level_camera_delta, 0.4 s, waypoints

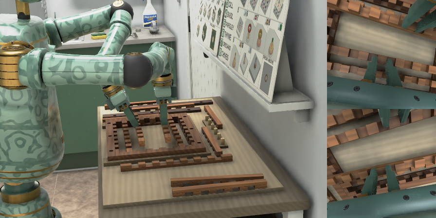R -26 523 1668, 1 100 3, -8 -3 100, 20. L -124 536 1703, 44 90 3, 11 -2 -99, 20. Base. Camera 606, -2 28 96, 100 5 0

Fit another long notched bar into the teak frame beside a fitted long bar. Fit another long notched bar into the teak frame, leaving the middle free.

R496513508500496500480 L500500500500500500480 B500500500
